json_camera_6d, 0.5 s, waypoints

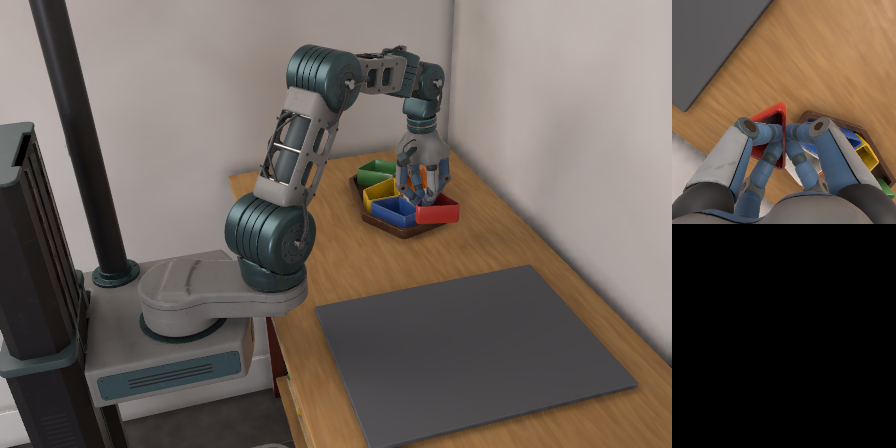R 186 -54 1455, 9 87 49, -29 -45 84, 5, tips 0 -11 156, 12 0 156, 0 12 156, -11 0 157. Base. Camera 834, -4 -85 -52
{"arm": {"position": [0.186, -0.054, 1.455], "rotation": [-0.953, 0.216, -0.211, -0.289, -0.452, 0.844], "gripper": 0.005, "thumb": [0.000, -0.011, 0.156], "index": [0.012, 0.000, 0.156], "middle": [0.000, 0.012, 0.156], "ring": [-0.011, 0.000, 0.157]}, "base": [0.000, 0.000, 0.000]}

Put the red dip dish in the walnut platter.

{"arm": {"position": [0.079, -0.138, 1.611], "rotation": [-0.666, 0.442, -0.601, -0.740, -0.294, 0.605], "gripper": 0.000, "thumb": [0.000, 0.012, 0.140], "index": [-0.024, 0.000, 0.127], "middle": [0.000, -0.024, 0.127], "ring": [0.026, 0.000, 0.127]}, "base": [0.000, 0.000, 0.000]}
